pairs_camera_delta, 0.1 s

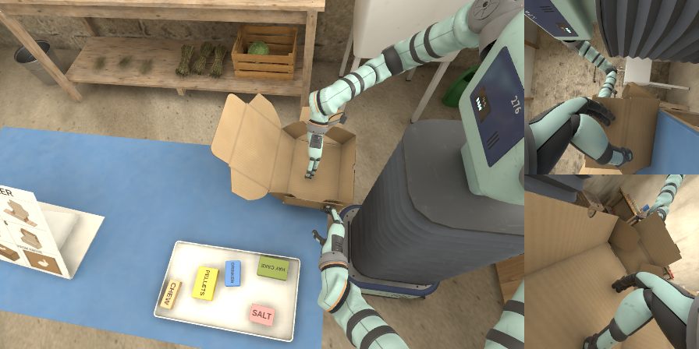R 158 -39 931, -9 47 88, -16 86 -48, 81, tips 13 -8 102, 18 90 104, 4 91 104. L 154 127 748, -33 -25 91, -43 90 9, 50, tips 13 -9 105, 18 -72 105, 3 -72 105. Base. Camera 1616, -7 -48 -87

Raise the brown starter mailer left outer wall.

R: position x=+2 y=+3 z=+10 rotation rx=+0.5 ry=+0.2 rz=-0.7 grip=-10 thumb thumb_x=+0 thumb_y=+2 thumb_z=+1 index index_x=+0 index_y=-1 index_z=+0 middle middle_x=+3 middle_y=-4 middle_z=+1 | L: position x=-31 y=-30 z=+5 rotation rx=-1.1 ry=-0.2 rz=-0.7 grip=+4 thumb thumb_x=+0 thumb_y=+3 thumb_z=+0 index index_x=+0 index_y=-1 index_z=+0 middle middle_x=+0 middle_y=-1 middle_z=+0 | base forward=+0 left=+0 turn_left=+0.0
